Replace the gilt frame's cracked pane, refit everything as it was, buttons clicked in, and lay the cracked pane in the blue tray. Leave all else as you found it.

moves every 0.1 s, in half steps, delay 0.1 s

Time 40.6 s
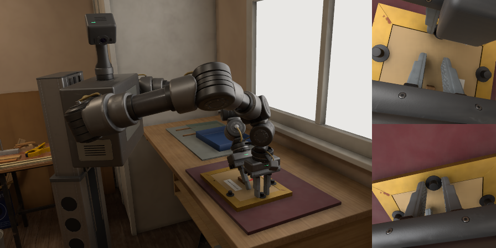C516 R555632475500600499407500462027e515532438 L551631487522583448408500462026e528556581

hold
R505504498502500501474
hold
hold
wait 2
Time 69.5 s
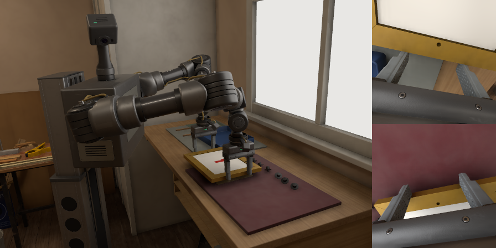C516 R542631508500600497407499462081e519539458 L513631577499600503407500462079e516537631

R492520521 L506516485
R492514521e501508503 L506512485
L504506484
R493500519
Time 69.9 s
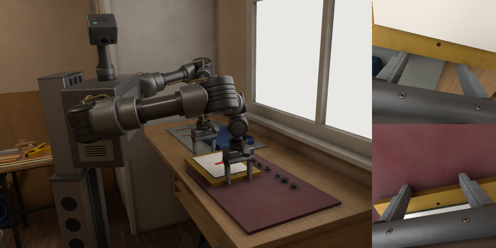C516 R542635508501600497407499462081e519542458 L513635577499600503407500462079e517541630

hold
R493500519
hold
R494500517 L505500487
R496500511 L503500491
R498498506 L501498496
R501494498 L497494503
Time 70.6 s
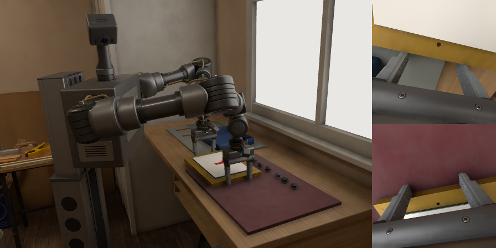C516 R542635508500600498407500462081e519542458 L513635577500600502407500462079e517541631

R502484494 L495484507
R502474494 L496474505e490476511
R499474502502500501500 L501474498e494476504
R497482508 L503482491498500499500e498482499
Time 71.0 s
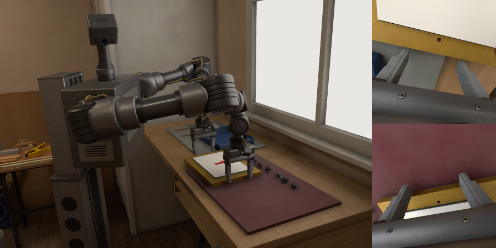C516 R542632507500600500407500462081e519540456 L513632578500600500408500462079e515539633

R494490515506500502500 L509492482494500498500
R488498526508500503500 L513498471492500497500
R488504527508500503500 L513502471492500497500
R491508520506500502500 L511508476494500498500
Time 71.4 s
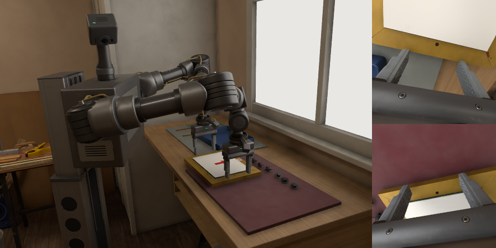C516 R541629511499600503407500462081e519539456 L514630575501600497408500462079e515537632

R496512511504500501500 L505512487496500499500
R498512506 L502512494
R499508502 L501508498
L500504500
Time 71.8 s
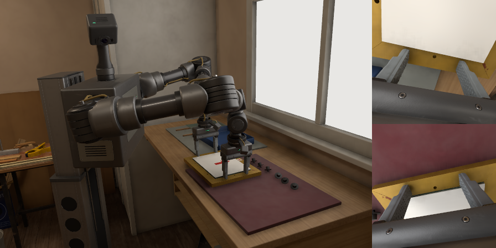C516 R539632514498600506407500462081e519541456 L516632571502600494408500462079e516539631

hold
R500502500
hold
L500504500
R499502504 L501504496
R497502508 L503504492
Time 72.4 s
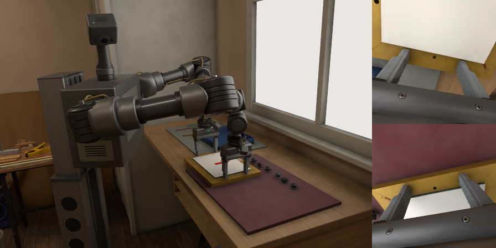C516 R539632514497600506407500462081e519541456 L516632571502600494408500462079e516540631

R495502513 L505502487
R495502513 L505502487
R497502509 L504502489
R497500509 L506500489
